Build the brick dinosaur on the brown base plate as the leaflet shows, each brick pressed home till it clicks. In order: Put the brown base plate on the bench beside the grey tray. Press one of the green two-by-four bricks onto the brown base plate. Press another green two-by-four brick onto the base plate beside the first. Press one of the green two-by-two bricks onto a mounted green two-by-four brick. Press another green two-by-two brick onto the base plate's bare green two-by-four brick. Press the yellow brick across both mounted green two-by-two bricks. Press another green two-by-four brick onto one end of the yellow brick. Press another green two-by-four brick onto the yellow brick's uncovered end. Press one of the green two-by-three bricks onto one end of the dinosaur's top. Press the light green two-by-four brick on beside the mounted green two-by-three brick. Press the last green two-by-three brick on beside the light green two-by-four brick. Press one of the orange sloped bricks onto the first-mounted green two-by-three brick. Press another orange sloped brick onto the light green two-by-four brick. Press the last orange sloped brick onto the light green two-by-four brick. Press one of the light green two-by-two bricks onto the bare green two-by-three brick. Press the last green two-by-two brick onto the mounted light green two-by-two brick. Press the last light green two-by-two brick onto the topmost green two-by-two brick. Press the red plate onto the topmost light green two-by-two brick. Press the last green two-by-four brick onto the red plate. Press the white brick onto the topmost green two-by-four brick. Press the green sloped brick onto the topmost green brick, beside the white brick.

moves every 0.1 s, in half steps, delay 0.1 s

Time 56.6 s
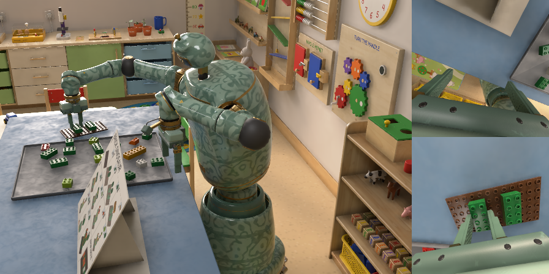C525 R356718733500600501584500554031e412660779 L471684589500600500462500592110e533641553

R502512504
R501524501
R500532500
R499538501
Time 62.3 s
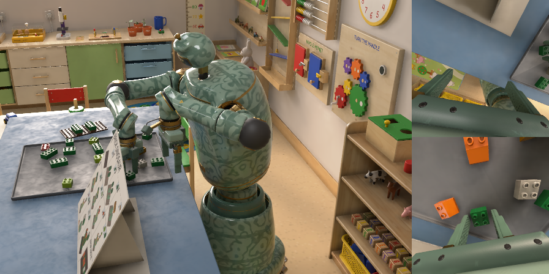C525 R430720629500600500565500576045e412662700 L471684589500600500462500592110e533641553

R501498501500500500460
R500498500500500500490
R500496500500500500490
R501476501500500500490
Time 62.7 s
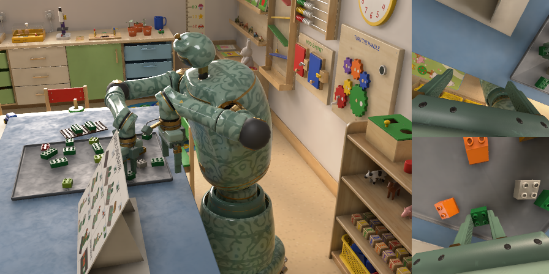C525 R429719629500600500565500576031e412662700 L471684589500600500462500592110e533641553

R500456506500498500500
R488454524500492500500
R475466548500484500500
R461478573500476500500
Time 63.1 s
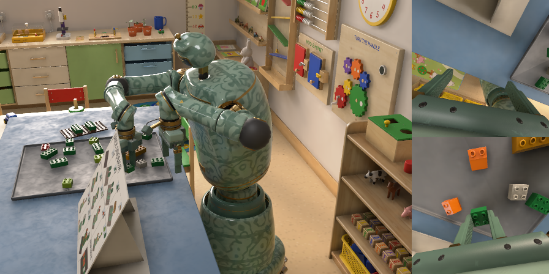C525 R427711634500600500561500579031e409657705 L471684589500600500462500592110e533641553

R454484591500470500500
R450488601501468499500
R448492602501468499500
R447494601503468500500
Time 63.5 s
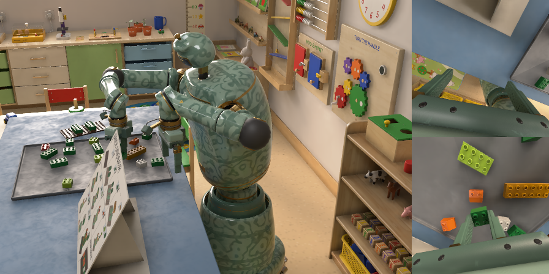C525 R416709653500600499542501591031e403654725 L471684589500600500462500592110e533641553

R448492602503468500500
R448492602501468499500
R447494601500468500500
R447498601500468500500
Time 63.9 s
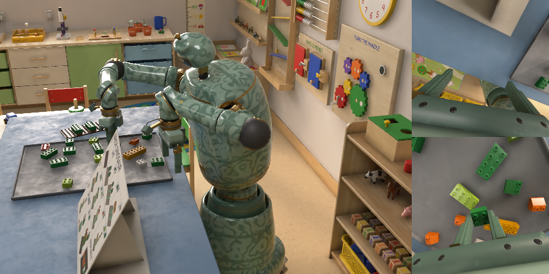C525 R405708674500600499520501598031e403652747 L471684589500600500462500592110e533641553

R447498601501468501500
R450498601501466501500
R450498601500466500500
R448498599500468500500
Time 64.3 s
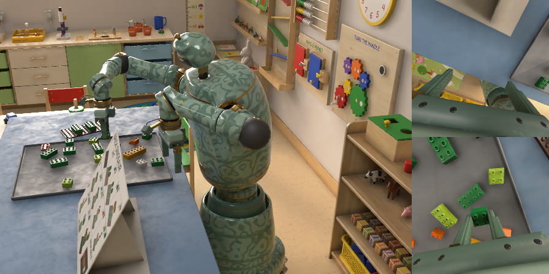C525 R394707695500600499496501600031e408651767 L471684589500600500462500592110e533641553

R447500601500468500500
R448502599501468501500
R448502599501468501500
R448502599501468501500
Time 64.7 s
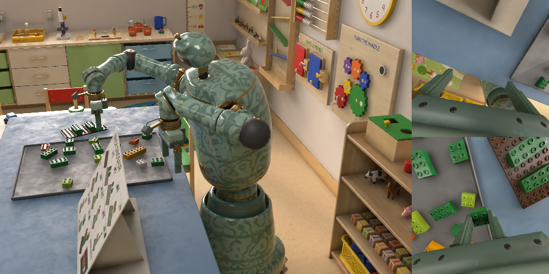C525 R383708716500600499473501596031e415652782 L471684589500600500462500592110e533641553

R447504598500468500500
R449508592500470500500
R455508584501472501500
R464508568501478501500
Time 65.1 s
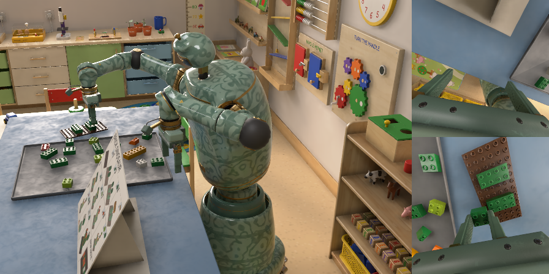C525 R373709735501600499453501588031e421654790 L471684589500600500462500592110e533641553

R473506552501484501500e512500514
R485504527501490501500e506496505
Re503498503
hold
